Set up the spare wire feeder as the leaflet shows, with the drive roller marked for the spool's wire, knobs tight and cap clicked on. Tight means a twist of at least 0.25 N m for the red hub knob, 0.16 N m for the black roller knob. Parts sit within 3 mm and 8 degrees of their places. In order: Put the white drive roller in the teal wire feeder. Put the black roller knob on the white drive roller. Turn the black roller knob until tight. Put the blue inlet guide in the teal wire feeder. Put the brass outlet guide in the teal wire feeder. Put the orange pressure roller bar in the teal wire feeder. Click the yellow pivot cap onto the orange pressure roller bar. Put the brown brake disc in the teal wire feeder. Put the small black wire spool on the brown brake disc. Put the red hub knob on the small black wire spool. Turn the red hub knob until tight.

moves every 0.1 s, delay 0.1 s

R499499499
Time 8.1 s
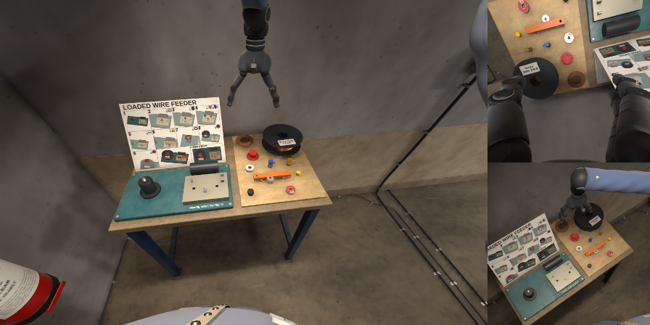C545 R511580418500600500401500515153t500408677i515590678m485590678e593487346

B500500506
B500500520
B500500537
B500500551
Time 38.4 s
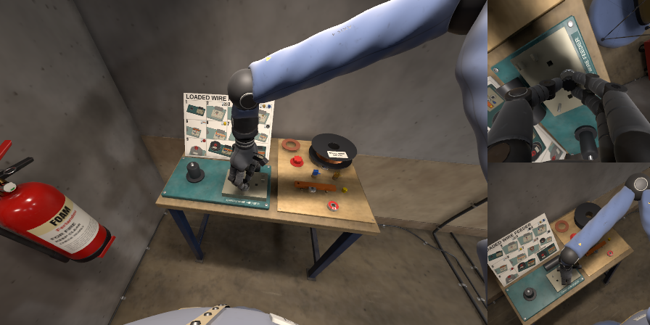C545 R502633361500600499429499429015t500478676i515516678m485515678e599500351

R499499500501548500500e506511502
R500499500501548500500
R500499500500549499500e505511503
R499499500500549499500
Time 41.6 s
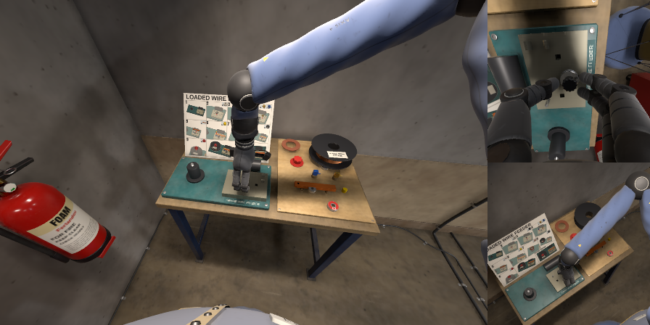C545 R502633361500600500482500402034t500471677i515527678m485528678e596493349

R499499499500452500500e494489496
R499499500500452500500
R499499499500451500500e494489496
R499499499500451500500
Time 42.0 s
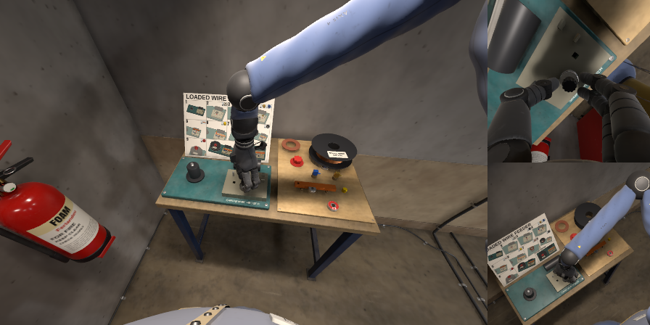C545 R502633361500600500552500414034t500471677i515527678m485528678e592488347

R499499499500451500500e493488496
R499499499500451500500
R499499499500452501500e493489495
R499499499500452501500
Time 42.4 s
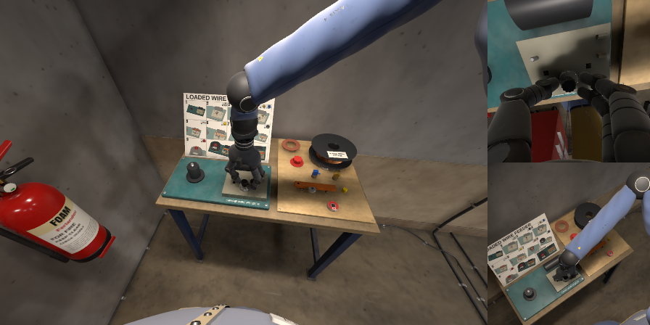C545 R503633361501600500596499471034t500471677i515527678m485528678e589483345

R499498499500451500500
R499499499500451500500e491490495
R499499500500452500500
R499499500500452500500
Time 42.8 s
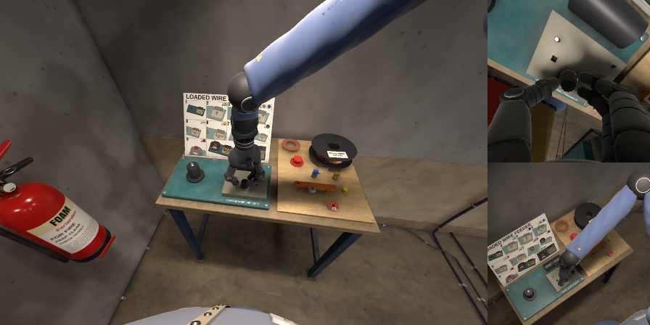C545 R502633361500600500594500533034t500471677i515528678m485528678e585477343

R499498500500451500500e491489495
R499498499500451500500
R499499498500451500500e490489495
R499499499500461500500t500505500i500496500m500495500
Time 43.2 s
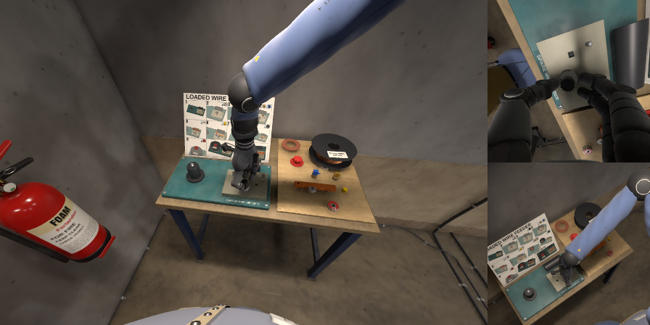C545 R503633361500600500548499588034t500471677i515528678m485528678e580472340

R499499500500478500500
R499500499499491500500t500505500i500496500m500495500
Rt500499500i500496501m500495500
R499499500500500500500t500499500i500496501m500495500
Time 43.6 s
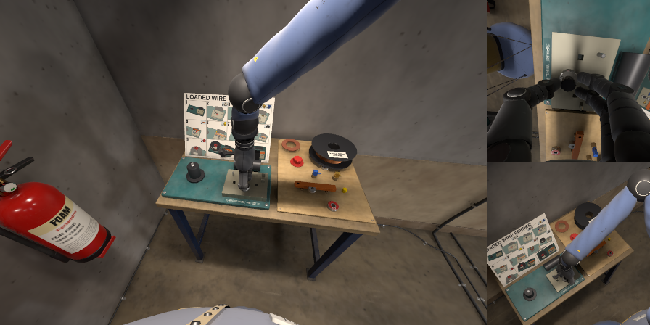C545 R503633361500600500511500599026t500475677i515523678m485522678e578470339

Ri500495500m500495500
R499499499i500494500m500495500
Ri500494500m500495500
R499499499500511500500i500494500m500495500
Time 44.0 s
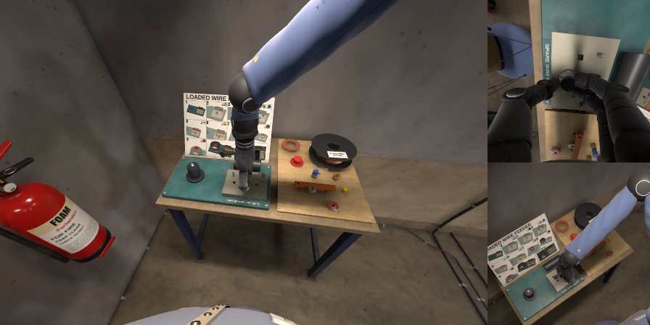C545 R503633361500600500511500599021t500474677i515518678m485517678e578470339

R499499499500530500500i500498500m500494500e507507504
R499499499500543500500t500506498i500496498m500496498
R499499499500548500500t500512496i500492496m500492496
R499499499500549499500t500517494i500488495m500488494e511514507
